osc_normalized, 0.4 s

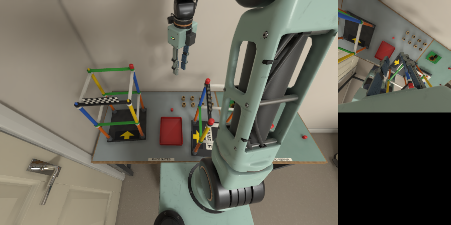R 496 87 395, 0 -1 -100, 71 -71 0, 40. Base. Head 0 57. Camera -10 136 807, 54 0 -84, 0 -100 0

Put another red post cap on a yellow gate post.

[0.000, 0.000, 0.000, 0.000, 0.000, 0.000, 0.42, 0.000, -0.218, 0.001, 0.000, 0.000]
